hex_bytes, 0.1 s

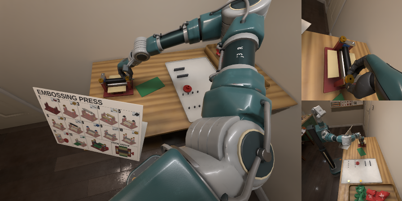R -135 468 448, 0 100 -1, -89 1 46, 16, tips 13 32 124, 24 63 125, 6 62 125, -10 43 56, -22 42 51. Base. Head -36 58. Camera 1386, 0 85 53, 100 0 0

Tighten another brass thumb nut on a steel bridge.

7F98057F37FC8078AAFCE80E80280C800800800800800800800800800800800800800800800800800
